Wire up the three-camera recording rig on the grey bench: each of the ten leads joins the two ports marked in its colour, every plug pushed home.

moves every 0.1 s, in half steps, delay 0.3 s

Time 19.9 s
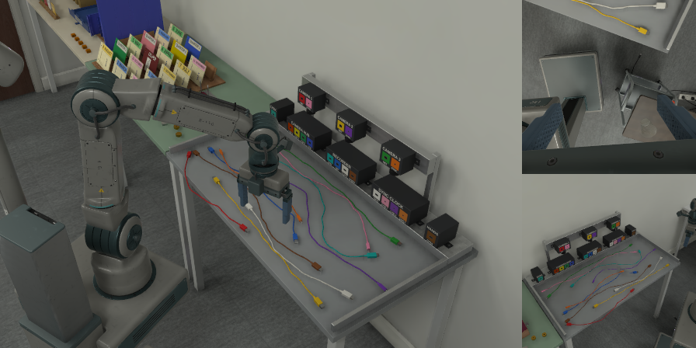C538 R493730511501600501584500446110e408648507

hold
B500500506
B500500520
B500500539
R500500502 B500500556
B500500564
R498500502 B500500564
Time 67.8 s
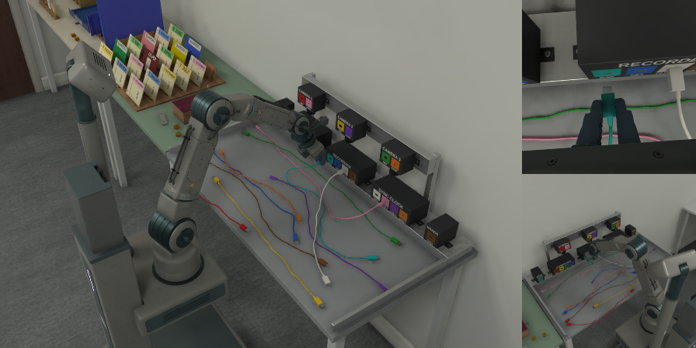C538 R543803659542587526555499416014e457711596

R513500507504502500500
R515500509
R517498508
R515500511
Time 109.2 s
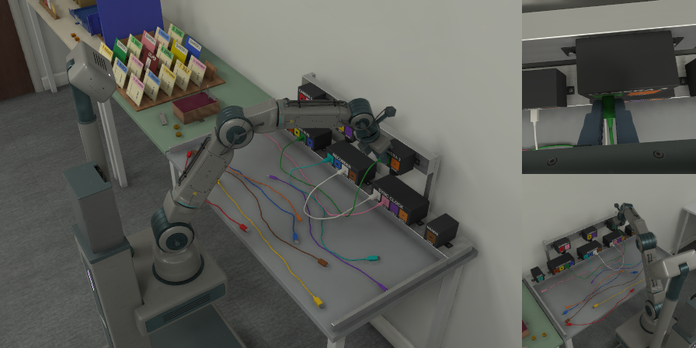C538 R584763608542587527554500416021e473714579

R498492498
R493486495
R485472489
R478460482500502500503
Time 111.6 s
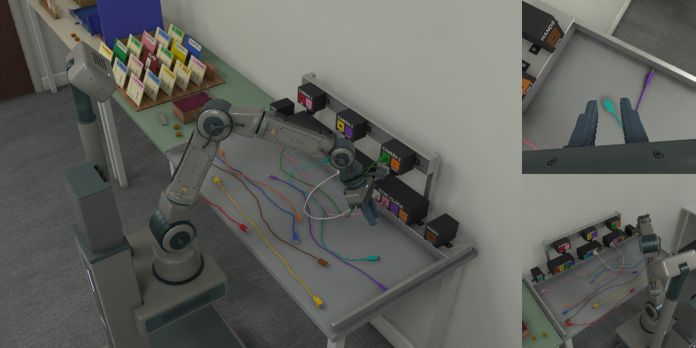C538 R572779552544587478456500410026e461708578

R499554448500538500500
R501556450500536500500
R504558457498528500500
R502558464498518500500
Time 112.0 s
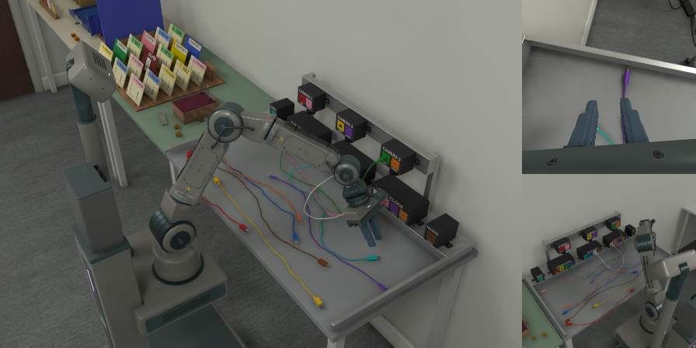C538 R572790540537587467433500426026e469712582

R503548474500510500500
R502536484
R501520494
R500508498
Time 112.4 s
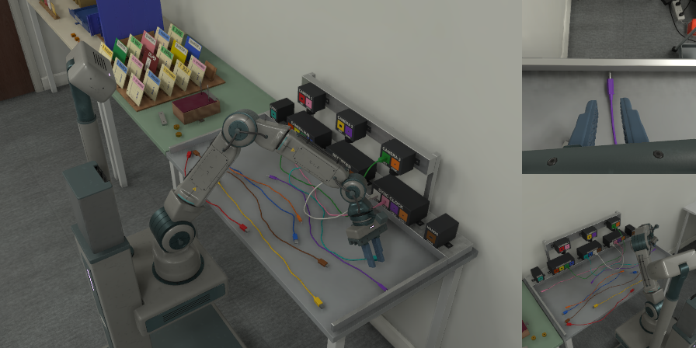C538 R573802532530587460421500439026e478719585

hold
hold
R506508495
R509520491500502500500
R515534484
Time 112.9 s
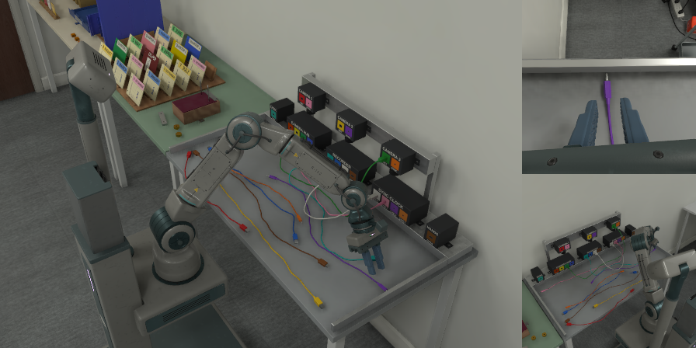C538 R573805530530587460420500440026e481721585

R516540482500502500500
R514538482
R511534487
R505524493
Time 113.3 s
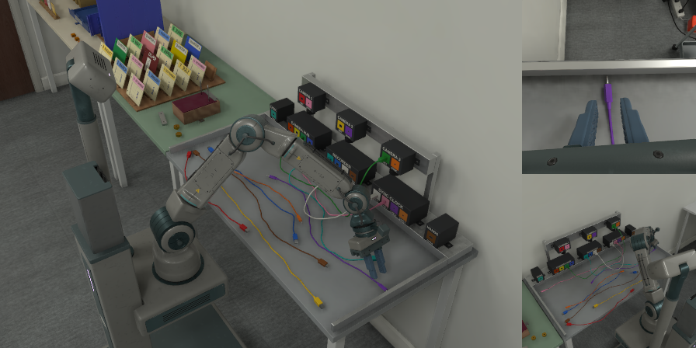C538 R575809529530587460420500440026e484723584

R502514496
R500506498
hold
hold
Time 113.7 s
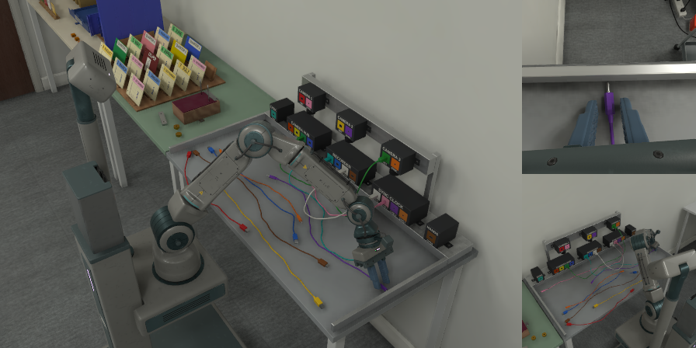C538 R577816526529587460419500441026e489727583

R500502500500500500475
hold
hold
R500502498
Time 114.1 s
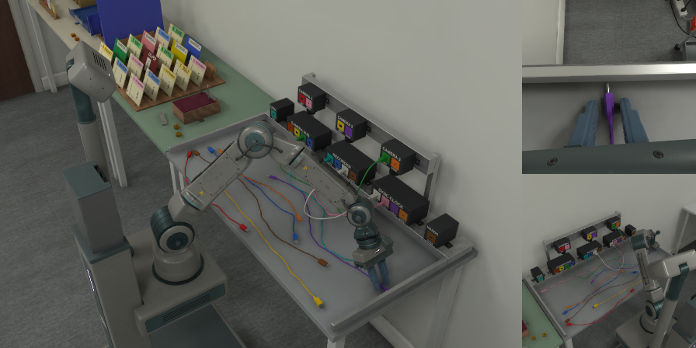C538 R577817526530587460419500441026e489727583

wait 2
R498494500
R498486502
R497468508500492500500
R496452517500484500500
R492442525500474500500
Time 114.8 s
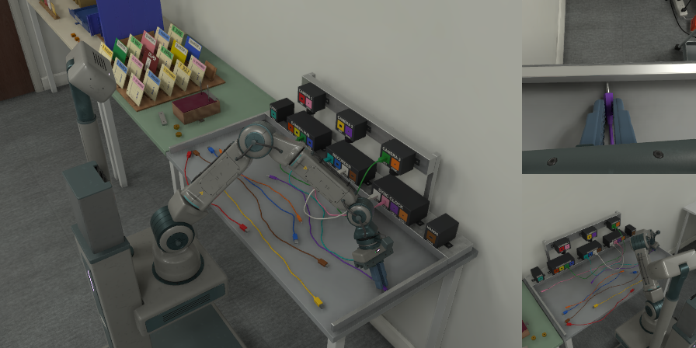C538 R577817526530587460419500441009e489727583

R493440531500468500500
R495444535500464500500
R498448538500462500500
R500452544500460500500
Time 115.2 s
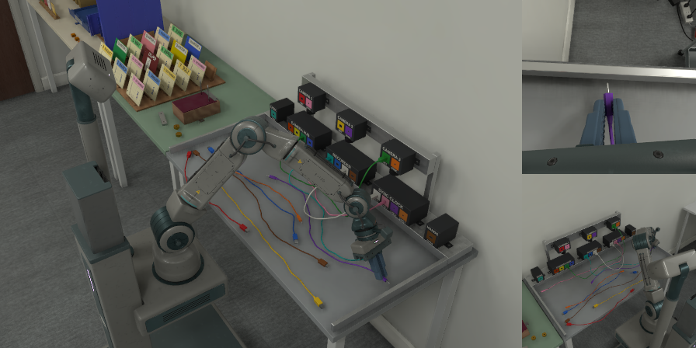C538 R577809528533587462424500435009e483721581

R501456548500460500500
R505462552502462500500
R508468558502462500500
R510474559500462500500
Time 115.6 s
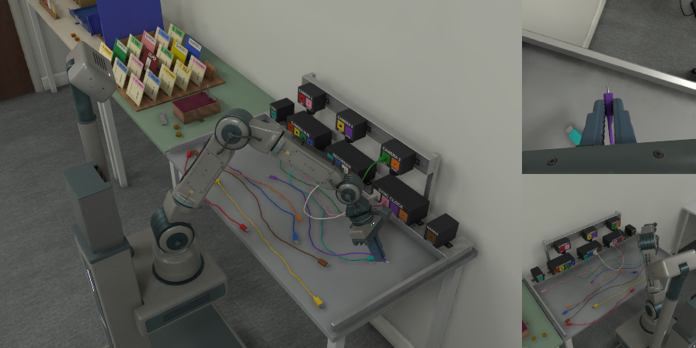C538 R576798536542586471444500417009e473713576

R512482561500462500500
R514490563500462500500
R514496563502462500500
R517500565502462500500
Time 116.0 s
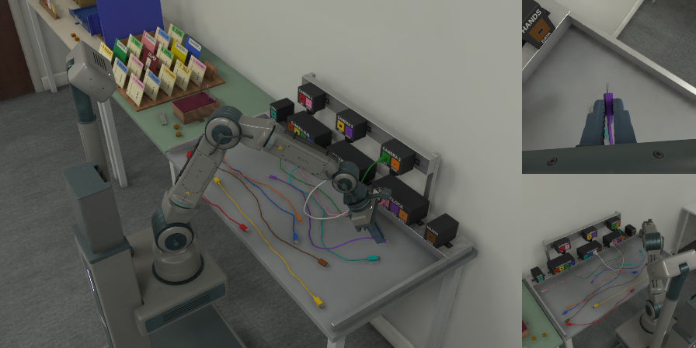C538 R577790548549586486472500404009e467709572

R516504563502462500500
R516512563500462500500
R516516561500462500500
R516522561502460500500
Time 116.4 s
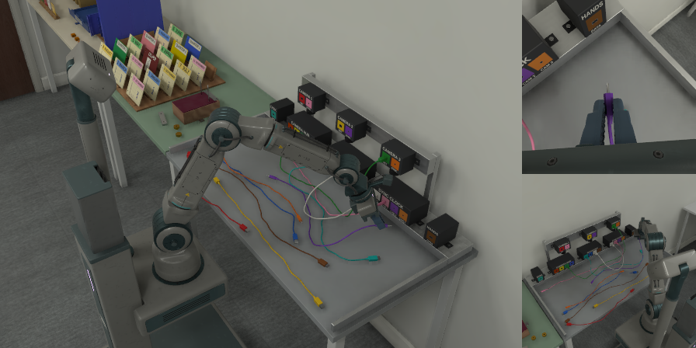C538 R580788561551586500499500400009e467709569

R516528557502462500500
R515532553502462500500
R511536551500464500500
R509538545500470500500
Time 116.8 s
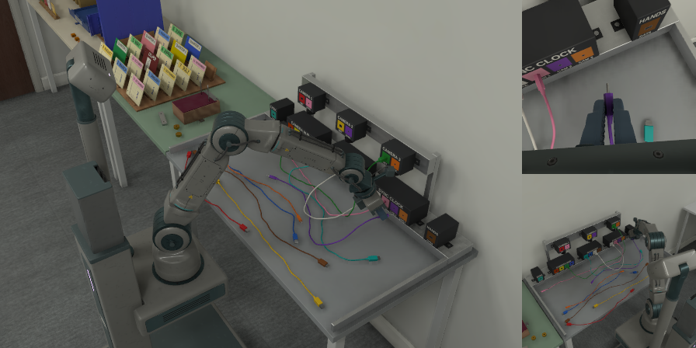C538 R583791574549586514527500404009e472711567

R508538541500478500500
R507530529500486500500
R506520518
R505508508
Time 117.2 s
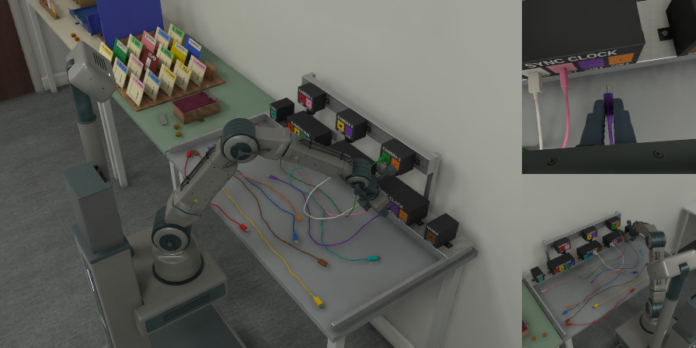C538 R586798585544586526550500413009e478716564

R502502504
hold
hold
R500500500
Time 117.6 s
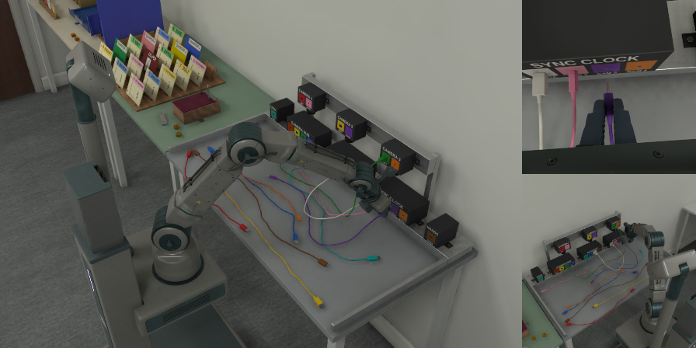C538 R587803589543586528555500417009e482718564

R502500500
R504500504502500498500
R509500505
R511500507
R513500509502502500500
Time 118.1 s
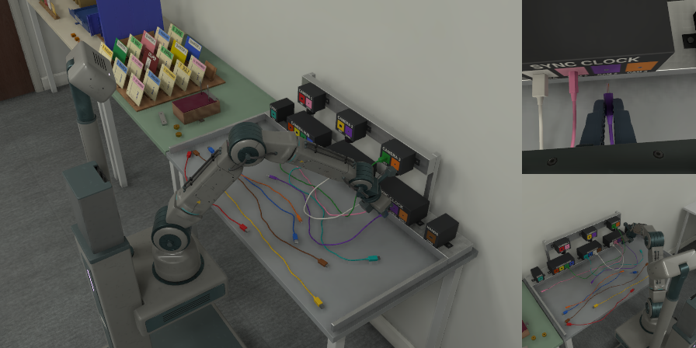C538 R587803589543586528555500417009e482718564

R513500509
R513500509
R515500509
R515500511
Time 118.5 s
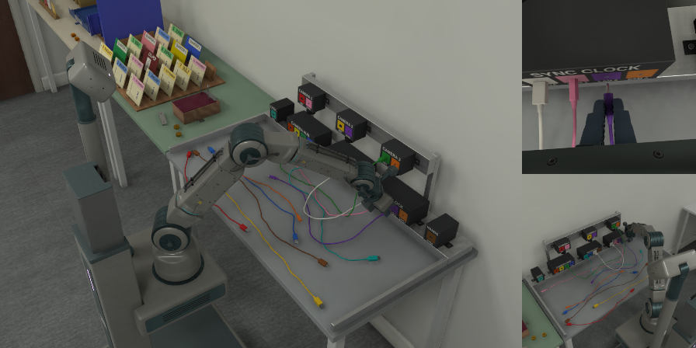C538 R589803591544585529555501416009e483719565

R519502512
R519502510
R515502509
R515502509
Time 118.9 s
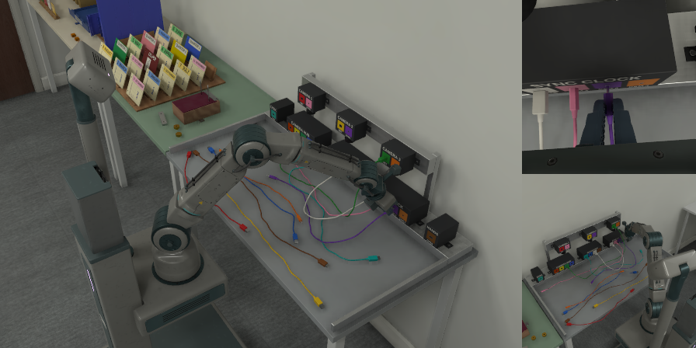C538 R591803592543585529555501416009e485721566

hold
hold
R521504512
R528506515
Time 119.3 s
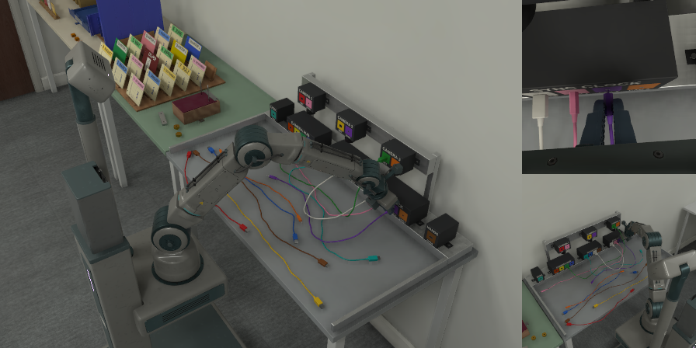C538 R592803593542586529555501416009e486722566

hold
hold
R517502510
R509500505
R506500503
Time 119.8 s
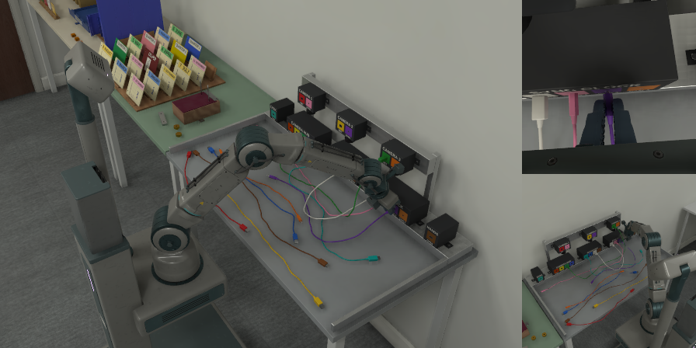C538 R593803593541587529555502416009e487723567

hold
R507500505502500496500
R509500505
hold
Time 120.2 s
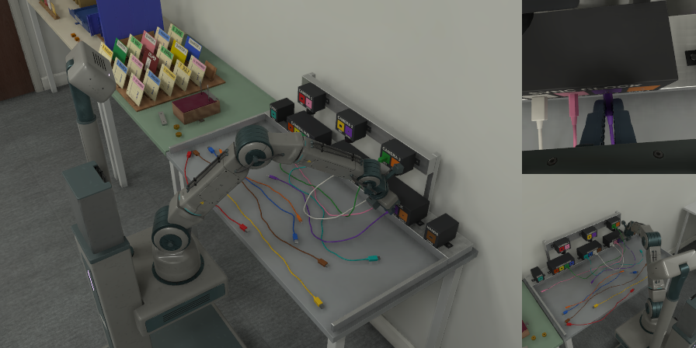C538 R593803593542586529555501416009e486722567

R517502510
R526506516
R528506515
R525506514
R517504510
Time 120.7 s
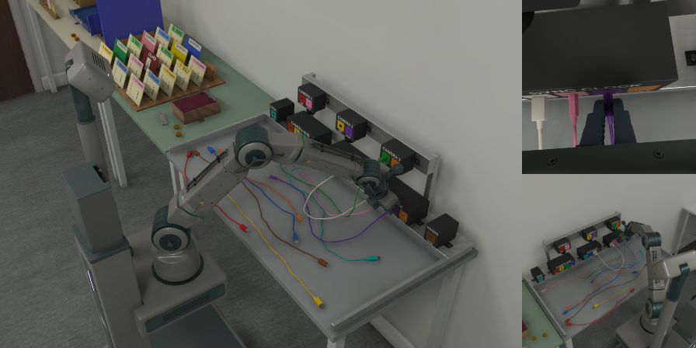C538 R593803593542586529555501416009e487723567

R509500505
R506500503
hold
hold
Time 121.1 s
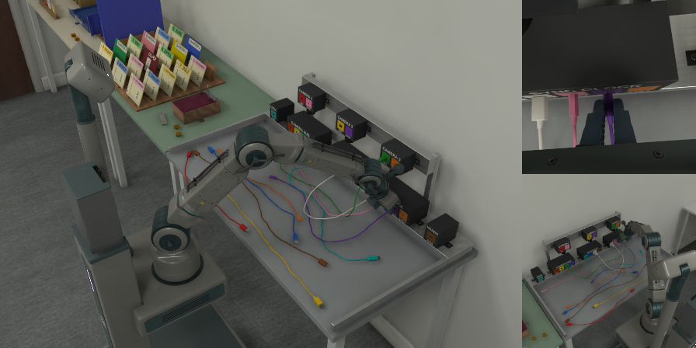C538 R593803593541587528555501416009e487723567

R504500504498502502500
R504498502495502507500
R517502508
R528506517
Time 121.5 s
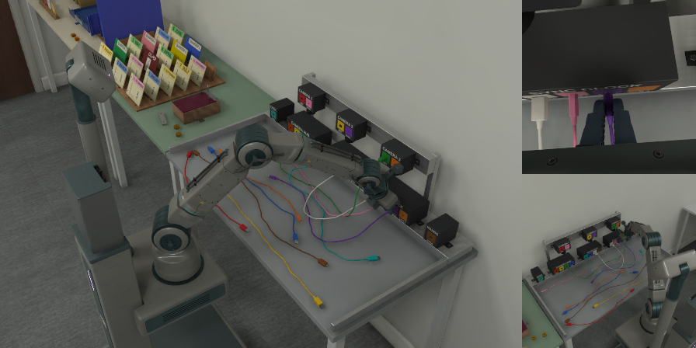C538 R593803593542586528555501416009e486722567

R532508519502502498500
R526508516502502496500
R513504509
R504500502
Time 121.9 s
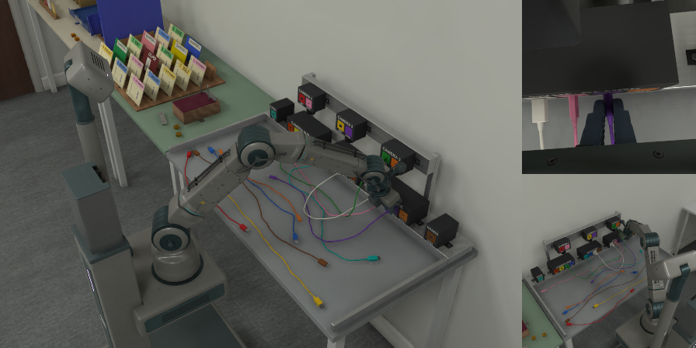C538 R593803593538589526554501416009e489724569

R502500500
hold
hold
R502498502500500498511
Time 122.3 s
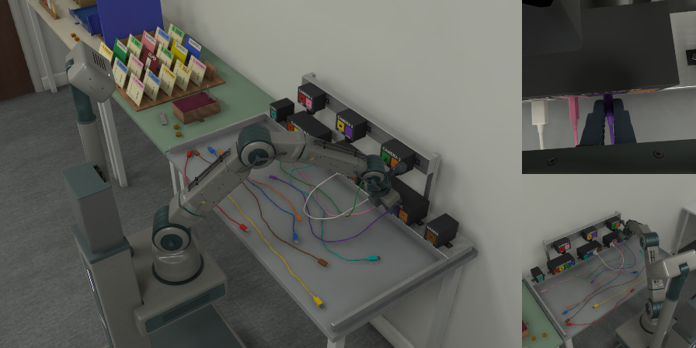C538 R593803594539589525554501416009e488724569

hold
hold
hold
R500500498
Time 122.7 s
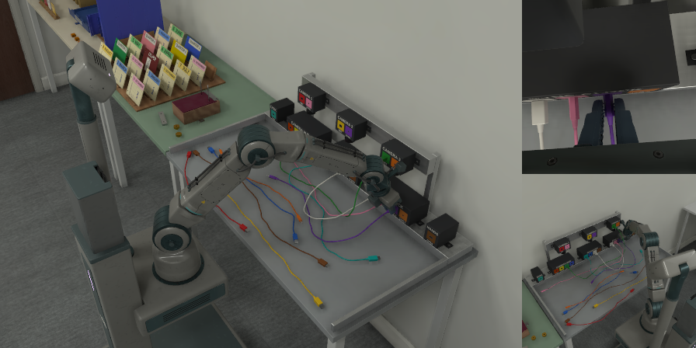C538 R593803594539588525553500415020e488724569

R498494496
R493486495
R487470491
R482454484502498500505
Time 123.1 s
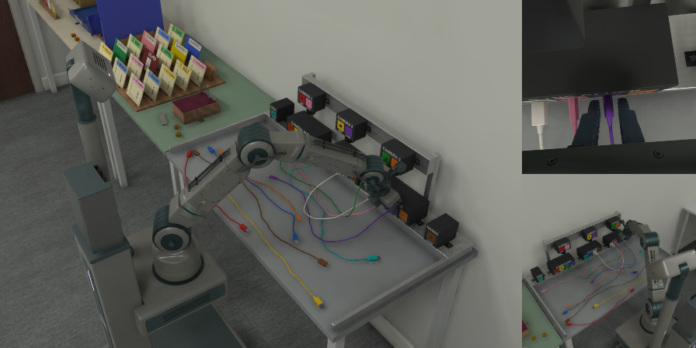C538 R594803594540588525553500415020e488724569

R477438472502490500500
R472432463500482500500
R468430461500474500500e469478475
R460432466500468500500
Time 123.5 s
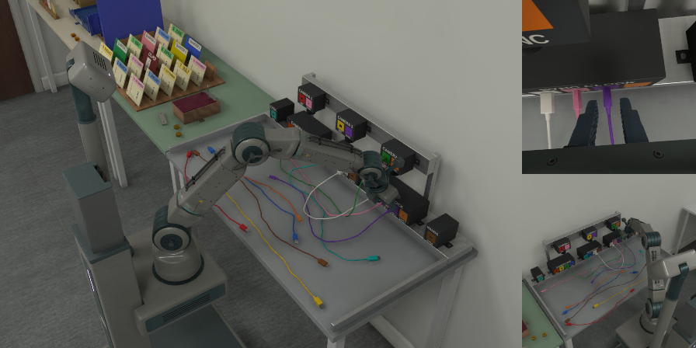C538 R591796591540588527555501416025e484721568

R447438477500462500500
R437446488502460500500
R428456503502462502500
R425464514500462502500
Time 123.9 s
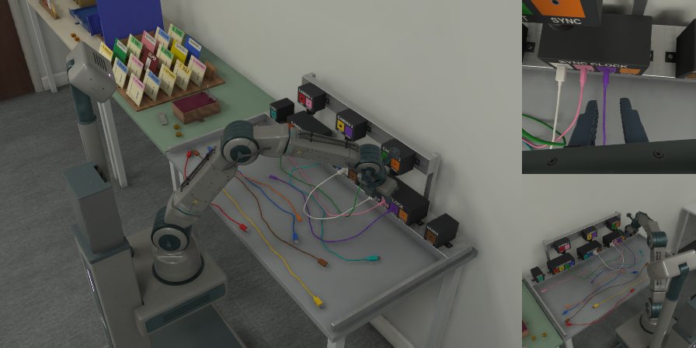C538 R583781583534588533570500429025e478716562

R422474526500462500500
R423482534502462500500
R426492542502462502500
R426498548500460502500
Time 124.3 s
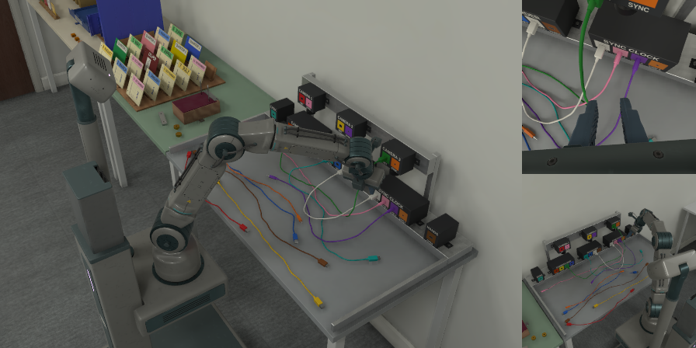C538 R570773584525588541585500448025e469710558

R429504551500460500500
R431506555502462500500
R436512559502462502500
R440516560500462500500
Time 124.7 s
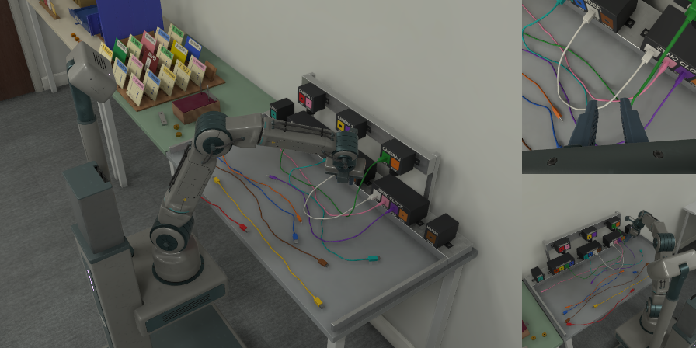C538 R554771592513588547596500473025e461706559

R442520562500462500500
R442522562500462500500
R444524564502460502500
R448526564502462502500
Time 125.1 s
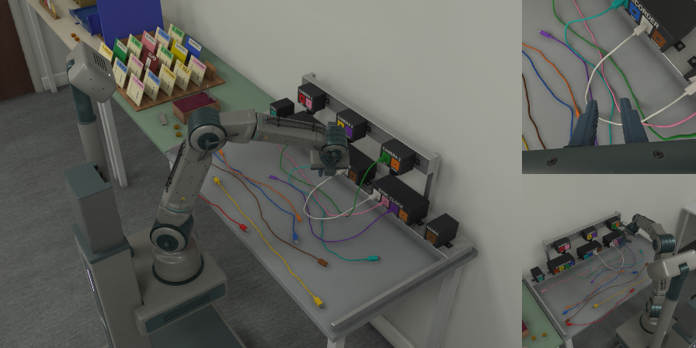C538 R539774605498587549600500504025e456704561

R450530563500462500500
R450532565500462500500
R452534567500462500500
R454538565502462500500
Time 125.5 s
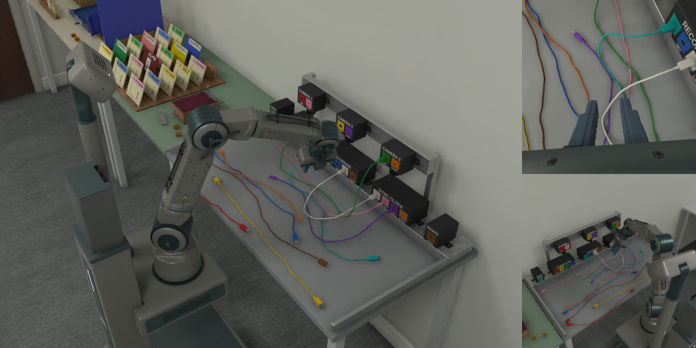C538 R528779618484587547595500531025e457704564

R456542565502462502500
R456544563500460502500
R460548562500462500500
R462550558500464500500
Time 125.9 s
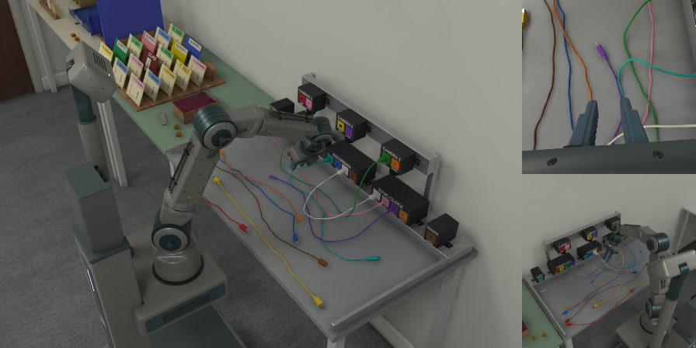C538 R518787632472587541583500556025e461706567

R465552552502470500500
R472550545500476500500
R479542532500486500500
R486530521500494500500
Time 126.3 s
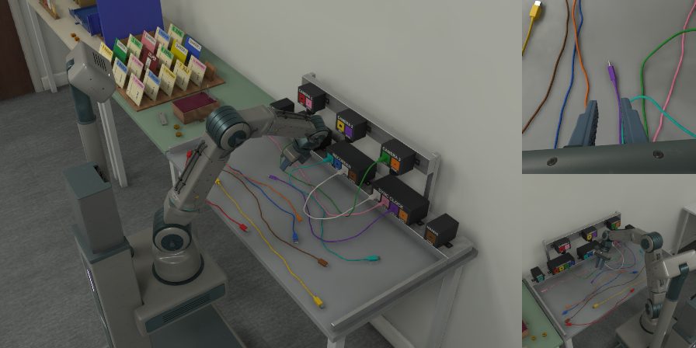C538 R510796643463587533567500575025e469711573

R493518509
hold
hold
hold
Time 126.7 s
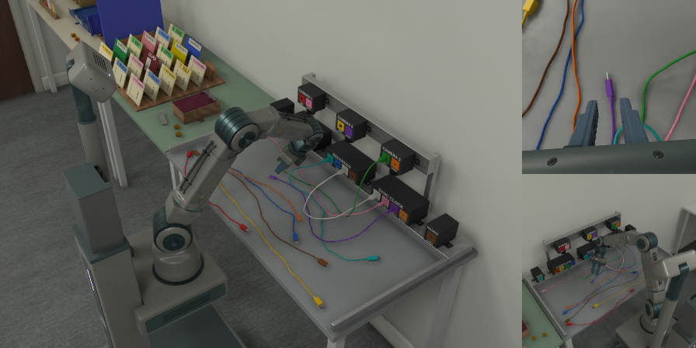C538 R505805651459587528557500582025e474715578

R500500500
hold
R498502500
R494508505500498500500
R489518507500496500500
R483530512500494500500
R479538514500494500500
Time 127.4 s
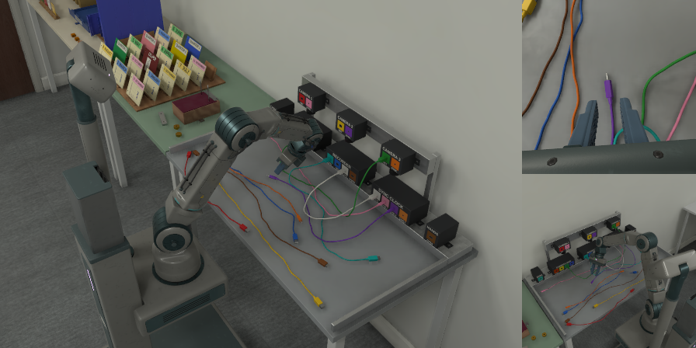C538 R505806651459587529557500582025e475715578

R481538514500494500500
R485532510
R492524505
R496514502
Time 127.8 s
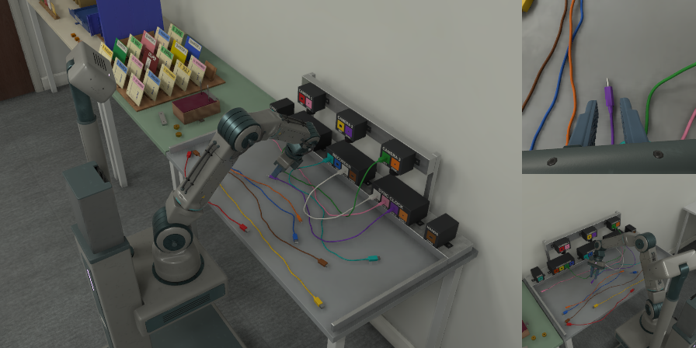C538 R502811653458587527555500584025e477717580

R498506502
hold
hold
R498504500500500500475
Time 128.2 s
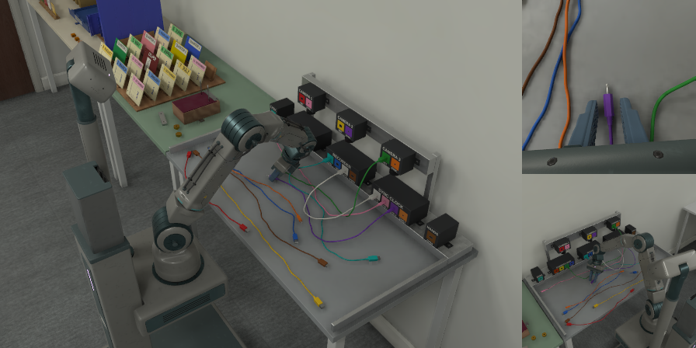C538 R500816655458587526553500585025e479718581

hold
hold
hold
hold
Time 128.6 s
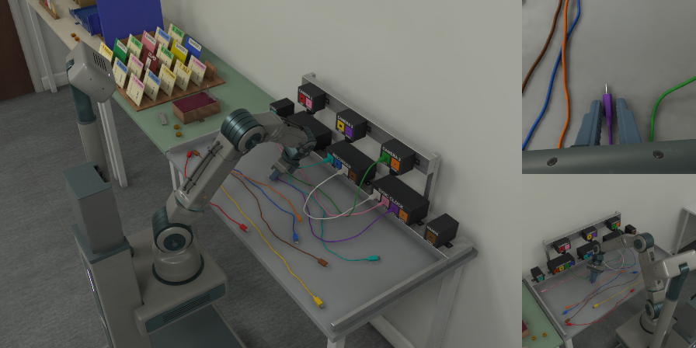C538 R500816655458587527553500585016e478718581

hold
R500496498
R502488498
R506468497500506500500
R508454495500514500500
R509446493500524500500
R511446493500532500500
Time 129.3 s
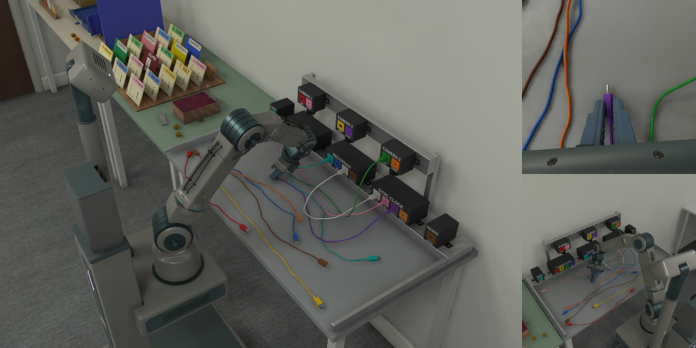C538 R500815655458587527553500585009e478718581

R513446491500536500500
R515450490500538500500
R517454490500538500500
R517454490500538500500
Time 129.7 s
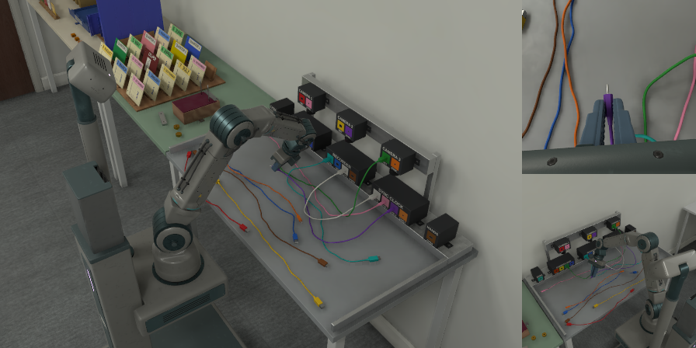C538 R502804653464587534568500573009e471713578

R519454488500538500500
R521456488500538500500
R523458488500538500500
R523458488500538500500
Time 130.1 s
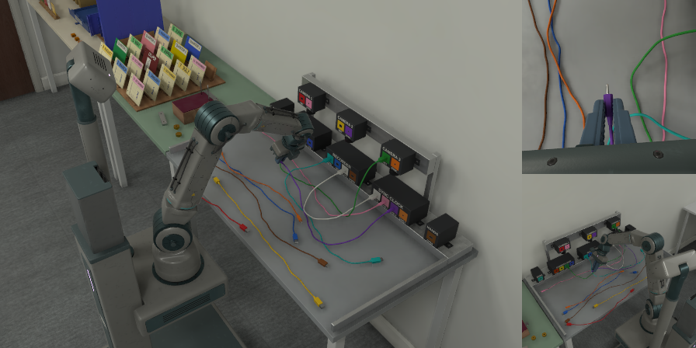C538 R506794651474587543586500552009e462707574

R523458488500538500500
R525458487500538500500
R529460485500538500500
R529462485500538500500
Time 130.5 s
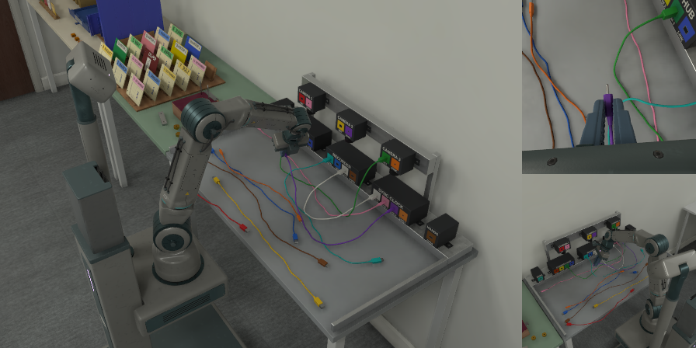C538 R510785648487587548597500526009e453704572

R531464487500538498500
R531464485500538498500
R533464485500538500500
R535466484500538500500
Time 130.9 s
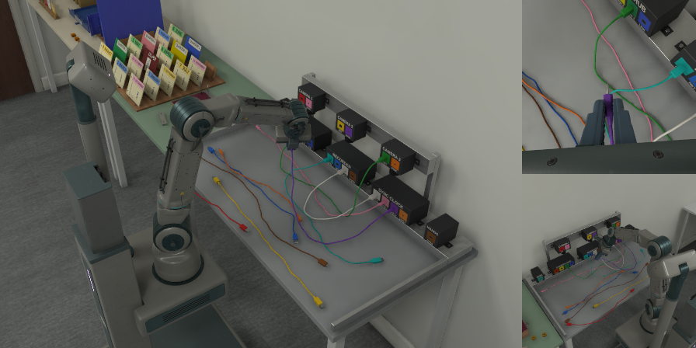C538 R516777646500586550600500499009e446701570

R537468486500538500500
R537470486500538500500
R539472486500538500500
R541474486500538498500
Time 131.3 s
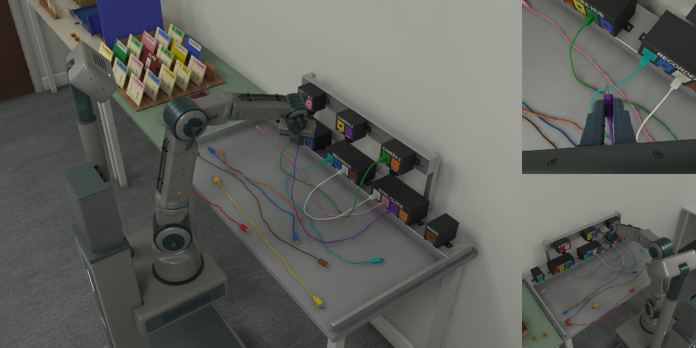C538 R523770643514586548596500472009e442700570

R541476486500538498500
R543478488500538500500
R545482491500538500500
R548486493500538500500
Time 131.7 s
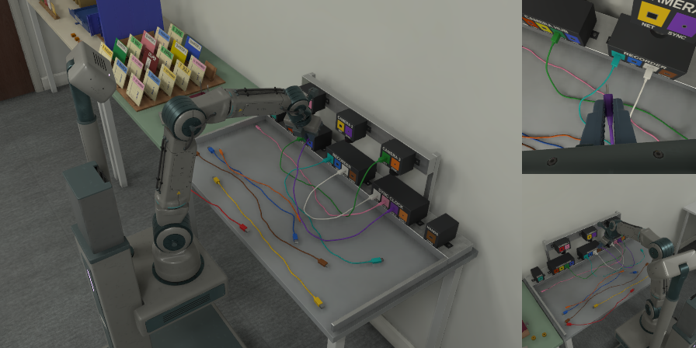C538 R531764640527586543585500447009e441700570

R550490497500536498500
R554498501500534498500
R553508509500524500500
R550516513498514500500
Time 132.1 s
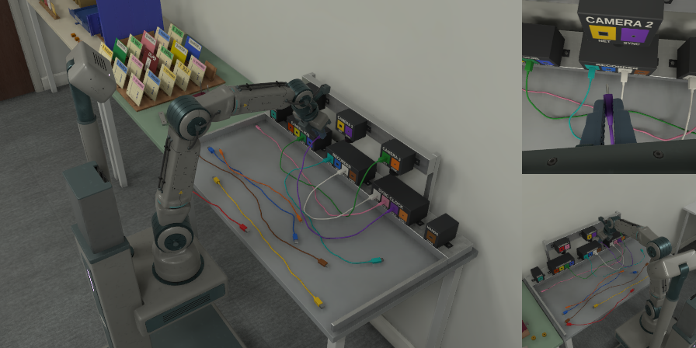C538 R540760638537586534567500426009e444701571

R537514512
R523510510
R511504505
hold
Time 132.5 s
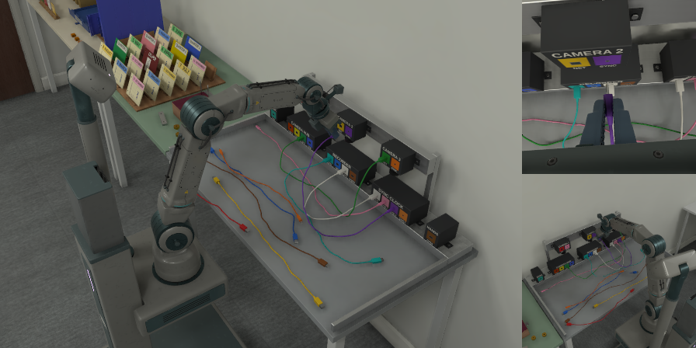C538 R551762640542587527555500417009e452704576

hold
hold
hold
R504500504502502500500
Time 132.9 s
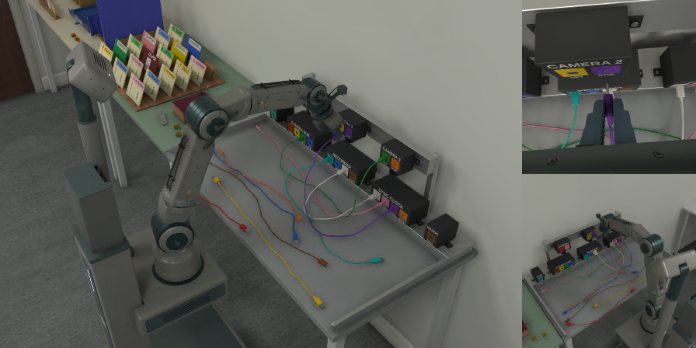C538 R553763641542586527555500417009e455705577

R509498505
R511500509502502500500
R513500509502502502500
R513500509
R513500507
